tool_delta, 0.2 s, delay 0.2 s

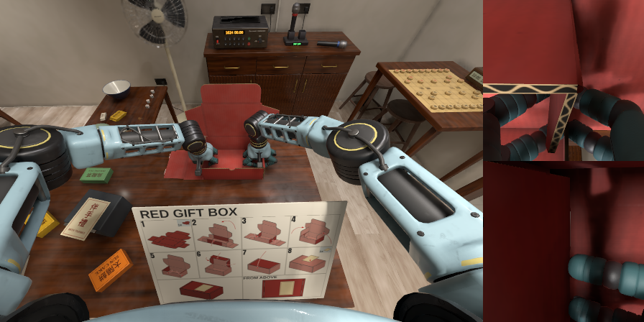R 73 610 442, 10 100 2, -100 10 1, 13, tips 18 -19 107, 19 11 102, -19 11 103, -19 -19 108. L -139 581 446, 1 94 34, -100 1 0, 0, tips 18 -2 126, 19 -15 128, -19 -5 122, -19 9 122. Base. Head 0 53. Camera 604, 0 80 60, 100 0 0

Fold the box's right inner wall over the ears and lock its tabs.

R499498486496503500498t500502499i500500500m500499500r500502499 L500500501500500500500t500486491i500517493m500508495r500489494 B500500500 E500500
